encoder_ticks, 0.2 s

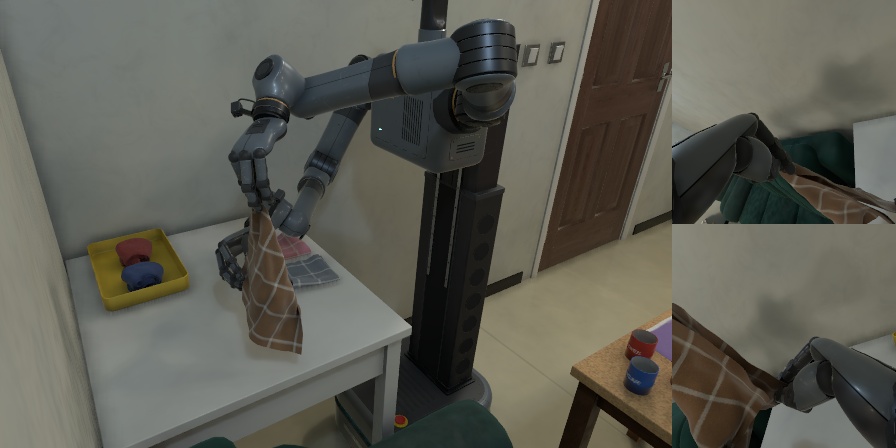R joints 22 14 -48 89 -10 -21 108, 604 127 939, 20 90 -40, 98 -17 10, 0, tips 16 38 124, 24 51 125, 6 49 125, -13 47 121. L joints 108 67 -101 118 66 -96 108, 596 215 1141, 4 25 -97, -75 -63 -20, 0, tips 10 -54 119, 23 -37 119, 6 -60 130, -13 -48 120. Torso joints 685. Base. Camera 861 925 1477, -46 -76 -46, -86 51 0
2295,2207,1507,3056,1933,1810,3271,0,16,38,124,24,51,125,6,49,125,-13,47,121,3282,2809,894,3388,2794,959,3278,0,10,-54,119,23,-37,119,6,-60,130,-13,-48,120,685,0,0,2048

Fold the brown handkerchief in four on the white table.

2340,2284,1469,3124,1979,1733,3249,0,23,79,102,22,25,112,6,36,117,-13,47,121,3259,2910,898,3455,2732,1060,3251,0,21,-78,105,22,-28,114,6,-37,117,-13,-48,120,685,0,0,2048
